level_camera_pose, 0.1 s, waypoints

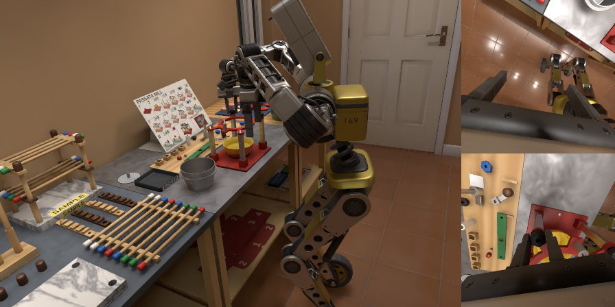R -45 524 1584, 0 100 0, 100 0 -9, 26. L 33 383 1000, 0 100 0, 27 0 96, 110. Base. Camera 709, -4 43 90, 100 10 0
R489631646500600500600500491026 L508596500500600500527500596110 B500500500

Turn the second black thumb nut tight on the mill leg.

R489631646500600500591500459012
